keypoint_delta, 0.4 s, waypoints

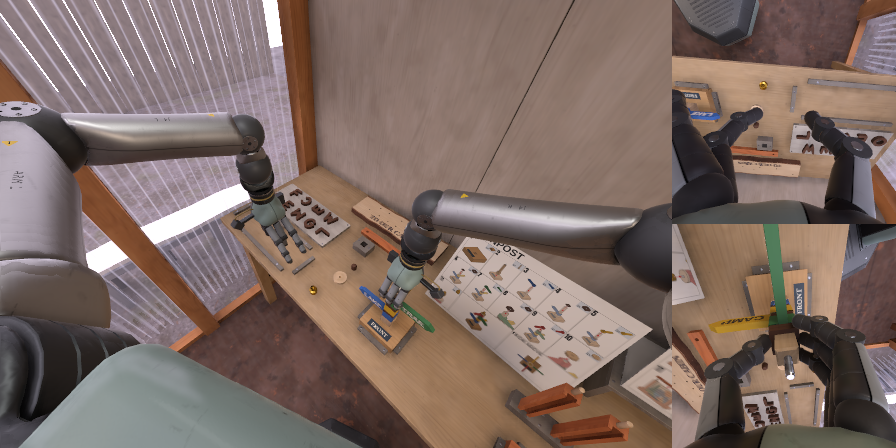R 169 635 337, -5 100 -4, -73 -7 -68, 29, tips 0 -23 145, 23 18 145, 0 24 147, -23 19 146. L -175 552 470, 3 100 -3, -70 4 72, 48, tips 0 34 145, 23 -102 129, 0 -32 147, -23 -102 129. Base. Camera 834, 0 73 69, 100 0 0

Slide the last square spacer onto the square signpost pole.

R500501499503500504497499498t500499500i500501500m500501500r500501500 L499500499498500505505500499t500501500i500500500m500500500r500500500 B500500500
